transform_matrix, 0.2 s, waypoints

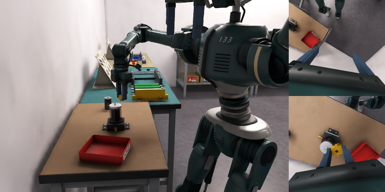R 380 -295 173, 0 -1 -100, -24 97 -1, 34. L 377 177 487, 0 0 -100, 0 100 0, 110. Base. Camera 744 728 527, -40 -86 -31, -91 42 0
right matrix: -0.970 -0.245 -0.003 0.380 -0.245 0.970 -0.013 -0.295 0.006 -0.012 -1.000 0.173; gripper: 0.034
left matrix: -1.000 -0.001 0.000 0.377 -0.001 1.000 0.000 0.177 0.000 0.000 -1.000 0.487; gripper: 0.110
base: 0.000 0.000 0.000

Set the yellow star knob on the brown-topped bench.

right matrix: -0.999 -0.052 -0.002 0.359 -0.052 0.999 -0.010 -0.247 0.002 -0.010 -1.000 0.163; gripper: 0.000
left matrix: -1.000 -0.001 0.001 0.377 -0.001 1.000 -0.001 0.177 -0.001 -0.001 -1.000 0.487
